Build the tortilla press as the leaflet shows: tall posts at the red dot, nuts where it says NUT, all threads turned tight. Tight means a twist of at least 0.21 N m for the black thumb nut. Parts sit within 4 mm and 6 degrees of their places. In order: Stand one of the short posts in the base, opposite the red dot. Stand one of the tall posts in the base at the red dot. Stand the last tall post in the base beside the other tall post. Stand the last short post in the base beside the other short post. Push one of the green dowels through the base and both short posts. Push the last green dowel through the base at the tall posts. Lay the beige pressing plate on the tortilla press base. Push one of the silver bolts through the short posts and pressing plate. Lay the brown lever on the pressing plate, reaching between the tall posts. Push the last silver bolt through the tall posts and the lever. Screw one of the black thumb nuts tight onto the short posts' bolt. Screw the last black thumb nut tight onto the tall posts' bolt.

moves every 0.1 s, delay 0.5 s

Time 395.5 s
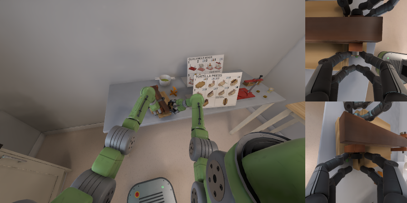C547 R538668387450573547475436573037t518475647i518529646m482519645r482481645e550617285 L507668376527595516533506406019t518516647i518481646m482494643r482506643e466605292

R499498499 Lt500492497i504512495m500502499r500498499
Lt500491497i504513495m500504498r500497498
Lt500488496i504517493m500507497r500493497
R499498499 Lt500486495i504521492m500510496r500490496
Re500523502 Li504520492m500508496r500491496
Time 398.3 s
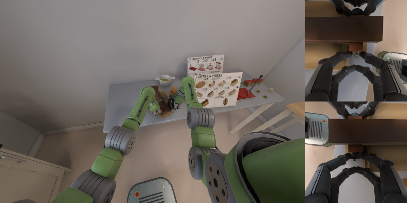C547 R538668387469595493467496594019t518481646i518517644m482505641r482495641e550597314 L508668376527595516533507406018t518516647i518482646m482494642r482506642e466605291

R500499497503500501500t500499500i500499500m500500499r500499500 Li504518493m500506497
R501500497509500504500t500499500i500501500m500501500r500499500 Lt500488495i504518493r500494497
R501501496516500506500t500498499i500501499m500501499r500499499 Li504517493
R500501496525500509500t500498500i500501500m500502500r500498500 Li504517493m500506497
R500500496531500511500t500495500i500504500m500509501r500491501 Li504517493
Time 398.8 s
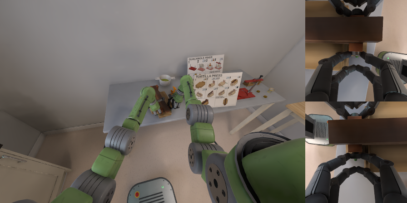C547 R538667387471595490467500594020t518481647i518517644m482506642r482495642e549597316 L508668376527595516533506406018t518516647i518482646m482494643r482506643e466605291

R500499495536500513500t500497500i500507501m500513503r500486503 Li504518493
R500499496541499515500i500508501m500513503r500486503 Li504518493
R500499496540500513500i500505501m500510503r500490503 Li504518493m500507497
R501498497532501510500i500501501r500494502 Li504519493
R501498498521501507500i500497501 Li504519493
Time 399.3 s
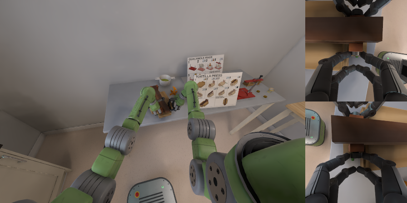C547 R538668387462591515469472591027t518478647i518521645m482508642r482492642e550606303 L508668376527595516533506406018t518516646i518482646m482494643r482506643e466605292

Rm500502500 Li504519493
Rm500501500r500499500e499524496 Li504518492
Ri500499500r500499500e499522498 Li504518493m500506497
Li504518493
Rt500505500i500494500m500496500r500505500 Li504518493
